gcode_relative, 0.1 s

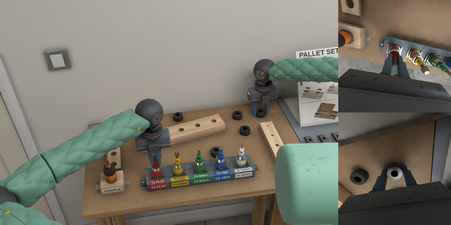R 903 -371 16, 0 0 -100, -20 -98 0, 41. L 715 140 109, -1 0 -100, -20 -98 0, 15. Base. Camera -167 324 1041, 75 -21 -63, -32 -95 -7

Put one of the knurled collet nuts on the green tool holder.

T1 G91 G1 X-1.8 Y2.6 Z1.5 A0.0 B0.0 C0.5 S31.3
T2 G91 G1 X0.0 Y0.0 Z0.0 A0.0 B0.0 C0.0 S0.3
